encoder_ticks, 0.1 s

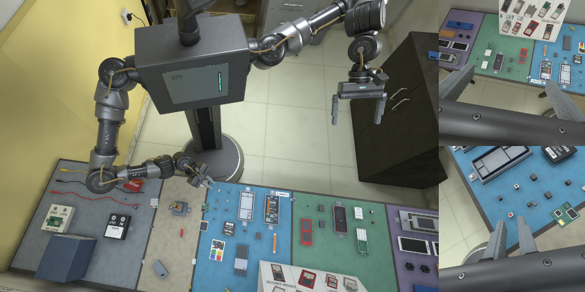R joints 55 29 -113 118 -2 -54 -106, 383 -21 71, 42 51 -75, 77 -63 0, 18. L joints 55 112 -20 143 -65 7 -60, 369 473 504, 71 -5 -70, -26 -94 -20, 110. Torso joints 857. Base. Camera 644 2 1113, -40 5 -91, 17 98 -3
2670,2374,765,3396,2023,1431,837,18,2675,3317,1821,3681,1303,2129,1363,110,857,0,0,2048

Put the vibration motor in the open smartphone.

2653,2386,754,3385,2068,1458,782,18,2675,3317,1820,3681,1303,2129,1363,110,857,0,0,2048
